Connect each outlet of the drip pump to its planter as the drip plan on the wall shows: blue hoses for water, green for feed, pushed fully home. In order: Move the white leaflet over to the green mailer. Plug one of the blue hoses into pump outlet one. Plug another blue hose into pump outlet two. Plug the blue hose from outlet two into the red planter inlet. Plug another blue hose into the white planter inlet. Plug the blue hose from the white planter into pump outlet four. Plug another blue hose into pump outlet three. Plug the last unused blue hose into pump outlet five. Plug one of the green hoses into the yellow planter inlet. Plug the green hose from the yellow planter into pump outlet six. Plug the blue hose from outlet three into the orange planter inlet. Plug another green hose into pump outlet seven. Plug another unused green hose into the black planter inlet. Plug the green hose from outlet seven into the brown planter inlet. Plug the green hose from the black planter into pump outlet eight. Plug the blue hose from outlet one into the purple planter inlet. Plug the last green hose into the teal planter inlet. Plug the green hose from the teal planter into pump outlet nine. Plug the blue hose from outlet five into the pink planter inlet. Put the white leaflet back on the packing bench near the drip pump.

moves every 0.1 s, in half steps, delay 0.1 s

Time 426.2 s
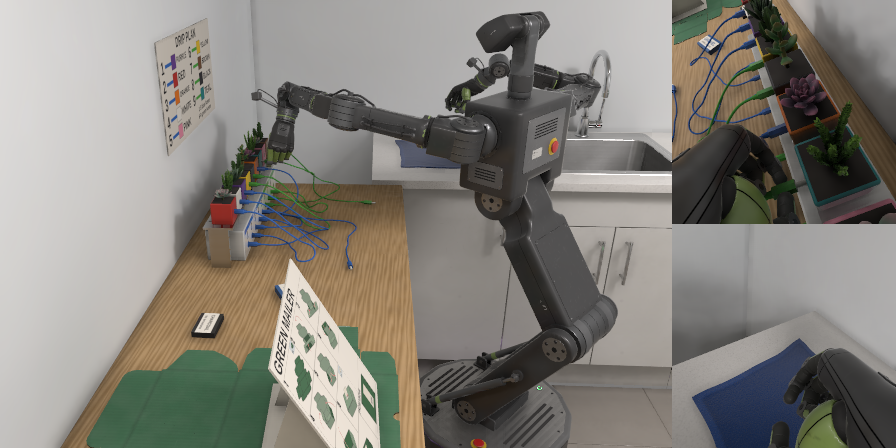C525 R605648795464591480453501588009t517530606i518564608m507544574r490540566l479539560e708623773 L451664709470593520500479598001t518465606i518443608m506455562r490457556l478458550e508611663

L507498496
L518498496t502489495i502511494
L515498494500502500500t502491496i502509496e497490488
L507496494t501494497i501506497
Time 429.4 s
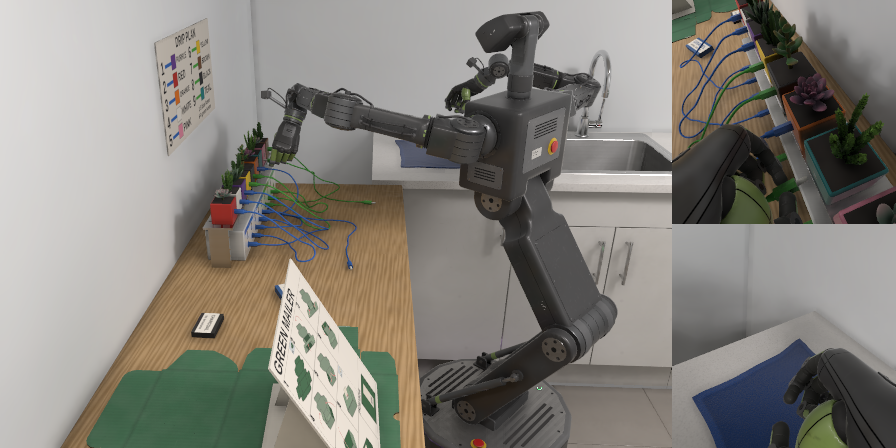C525 R605648795464591480453501588009t517530606i518564608m507544574r490540566l479539560e708623773 L453663709464591522508479598002t519466606i519444608m506455562r490457556l478458550e507609656

L497502495500506482500
L496502493498508476500
L496504493498508474500
L495504495500504482500
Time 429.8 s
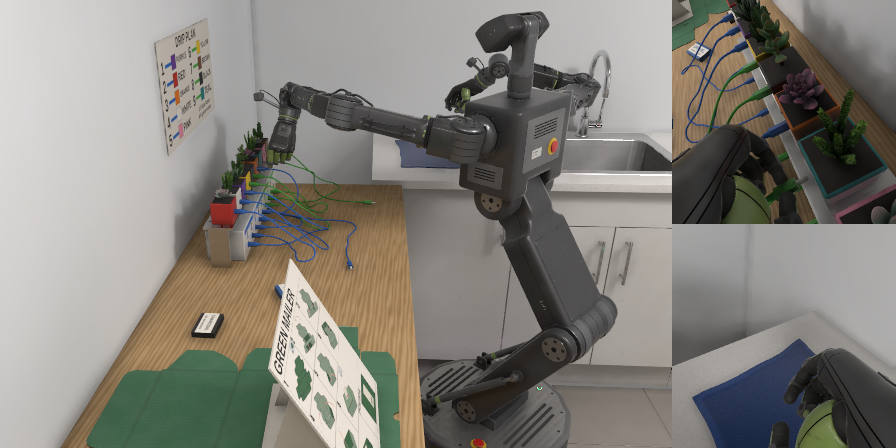C525 R605648795464591480453501588009t517530606i518564608m507544574r490540566l479539560e708623773 L452664708480595522509479597002t519466606i519443608m506455562r490457556l478458550e507611660

L491500498
L493492497
L496488501
L498494499
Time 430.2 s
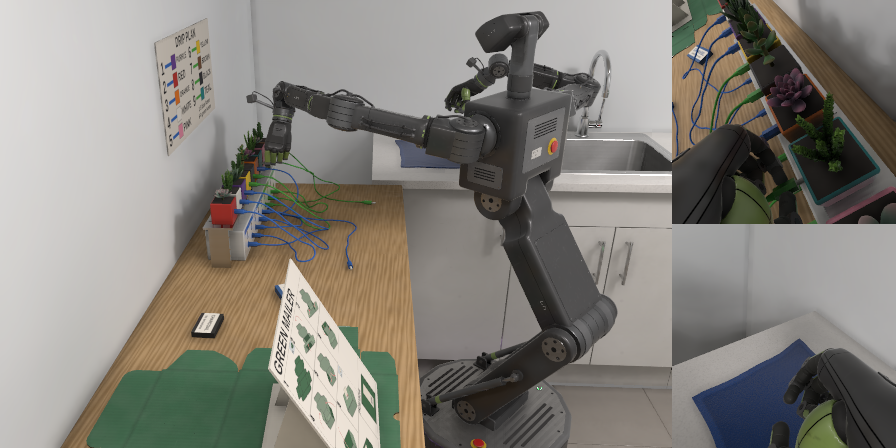C525 R605648795464591480453501588009t517530606i518564608m507544574r490540566l479539560e708623773 L451664708484596523509478597002t519466606i519443608m506455562r490457556l478458550e508611662

L499506494
L497508495
L495498497
hold
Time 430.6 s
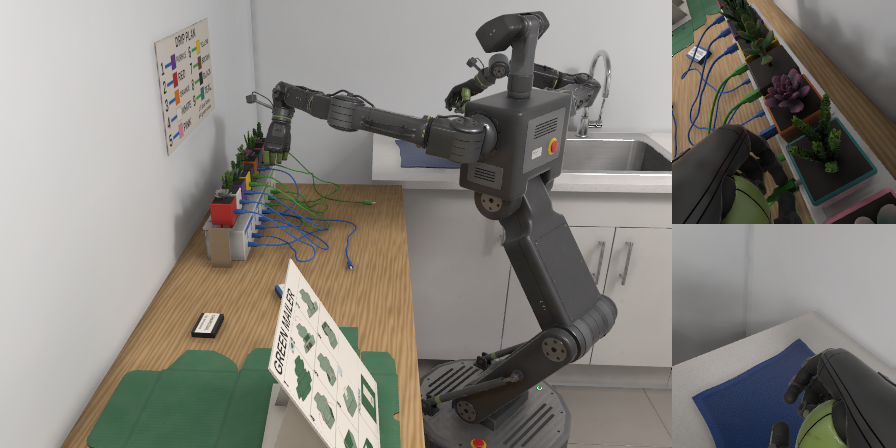C525 R605648795464591480453501588009t517530606i518564608m507544574r490540566l479539560e708623773 L450664708483596523509479597002t519466606i519443608m506455562r490457556l478458550e508612663

L497496497500498500500i501506496
Lt501493498i501507496
Lt501492497i501508495
Lt501491496i502509494
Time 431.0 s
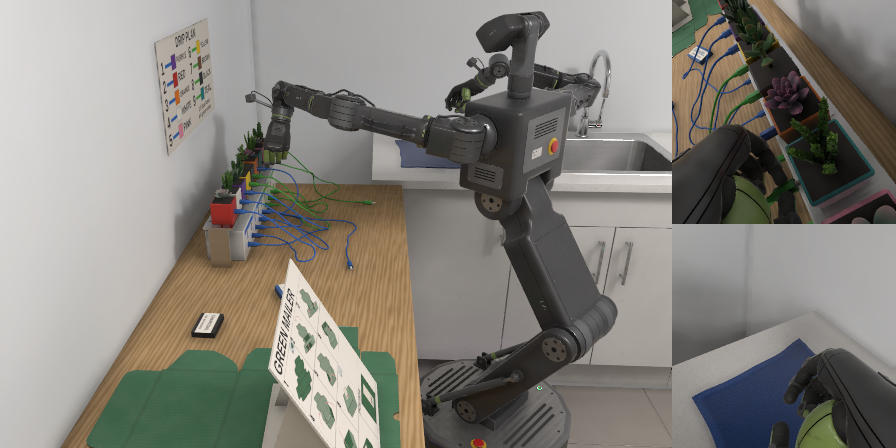C525 R605648795464591480453501588009t517530606i518564608m507544574r490540566l479539560e708623773 L450664708483596522508479597001t519465606i518443608m506455562r490457556l478458550e509612664

Lt501489495i502511493l500500501
L495498497500494500500t502482490i504517488m500501501r500500501l501500501
L491498498500484500500t503477485i505521483
L489500498500480500500
